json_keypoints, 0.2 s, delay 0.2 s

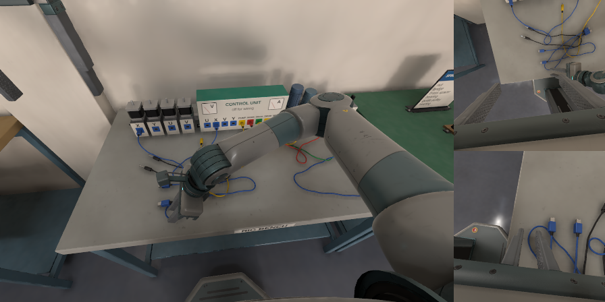R 367 127 54, 0 50 -87, 100 0 -1, 26. L 455 258 423, 0 0 -100, 0 -100 0, 128. Base. Camera 133 -7 591, 65 -8 -75, -12 -99 0
{"right": {"points": [367.7, 67.0, 157.7, 344.5, 126.7, 53.7, 390.0, 126.6, 53.5]}, "left": {"points": [455.5, 257.9, 542.6, 455.2, 183.6, 422.8, 455.3, 331.6, 422.5]}, "base": [0.0, 0.0, 0.000]}

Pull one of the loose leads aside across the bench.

{"right": {"points": [366.0, 66.1, 122.0, 344.1, 126.6, 18.2, 389.6, 126.3, 18.4]}, "left": {"points": [455.6, 257.6, 542.7, 455.3, 183.4, 422.8, 455.4, 331.4, 422.6]}, "base": [-0.1, 0.0, 0.000]}
